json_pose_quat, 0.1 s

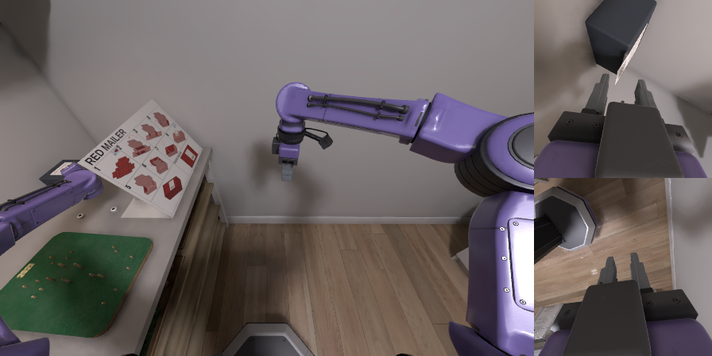R 524 -61 192, 0 0 -100, 99 -16 0, 26. L 643 727 94, 63 73 -28, 0 36 93, 45. Base. Head 0 45. Camera 131 0 564, 71 0 -71, 0 -100 0
{"right": {"position": [0.524, -0.061, 0.192], "rotation": [0.001, 0.763, 0.647, -0.002], "gripper": 0.026}, "left": {"position": [0.643, 0.727, 0.094], "rotation": [0.275, 0.188, 0.777, 0.535], "gripper": 0.045}, "base": [0.000, 0.000, 0.000], "head": [0.000, 0.786]}

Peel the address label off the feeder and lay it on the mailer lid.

{"left": {"position": [0.657, 0.742, 0.088], "rotation": [0.275, 0.188, 0.777, 0.534]}}
